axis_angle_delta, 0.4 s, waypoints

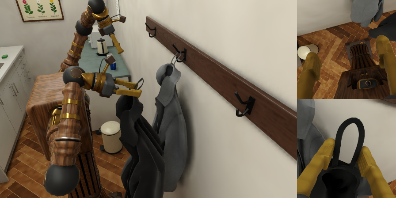R 346 -345 1638, 93 -1 -38, -1 -100 0, 35. L 352 20 1678, 38 0 -93, 0 -100 0, 88. Camera 213 -944 2003, 24 80 -55, 96 -30 0

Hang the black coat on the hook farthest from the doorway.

right position: -0.5 17.3 -3.0; rotation: -0.41 -0.22 0.89 0.6; gripper: 2.6
left position: -0.1 0.1 0.0; rotation: -0.91 -0.40 -0.12 0.1
